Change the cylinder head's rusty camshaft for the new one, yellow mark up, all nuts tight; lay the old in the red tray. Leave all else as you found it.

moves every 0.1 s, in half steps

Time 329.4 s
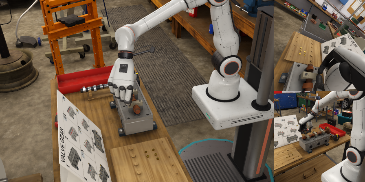C534 R476701526498600500492500400000t524553654i526578657m510564589r486561579l468559572e570600575

R502502500500416496500
R502500500500428496500
R502498500502448496500
R502496500502470496500
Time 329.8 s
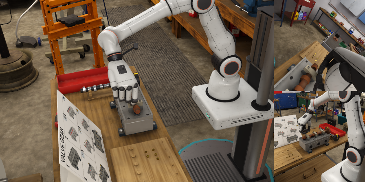C534 R476701525498600498544499410000t524553654i526578657m510564589r486561579l468559572e555606572

R502494502
R502492502
R502492502502500500500
hold
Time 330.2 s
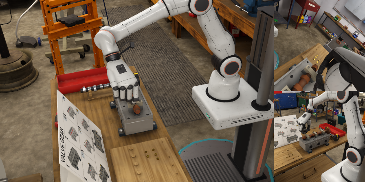C534 R476700525499600499549499413000t524554654i526578658m510564589r486561579l468559572e553607571

R502496502
R502498502
hold
hold
R504482496500504500500t501504498i501495497
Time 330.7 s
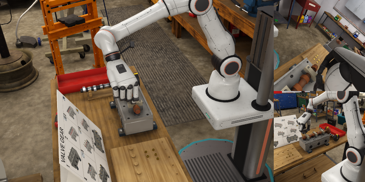C534 R476699525499600499548500412000t524554654i526578658m510564589r486561579l468559572e553607571

R508468484500512500500t501503499i500496498r499500500l501500500
R520470454500532500500i500497498m499500501r499500501l501500501
R530486424500550500500t501502499m499500503r500499503l501499502
R536498406500560502500m500499504r500499504l501499503
